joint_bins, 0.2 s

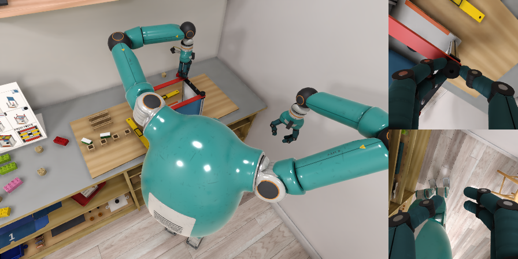R joints -17 139 36 130 128 -63 145, 298 -242 265, 3 1 -100, -6 -100 -1, 31, tips 0 -25 145, 12 23 147, -12 23 147. L joints 94 82 -74 105 -75 92 49, 431 310 262, -1 -1 -100, 100 9 -1, 16, tips 0 16 144, 12 -17 146, -12 -16 146. Torso joints 487. Base. Camera -393 -124 1001, 56 23 -79, 48 -88 8

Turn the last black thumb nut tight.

127 129 128 128 128 129 128 62 128 128 128 128 128 128 128 128 128 128 127 127 127 128 128 43 1 128 127 127 128 128 128 128 129 128 128 128 128 128
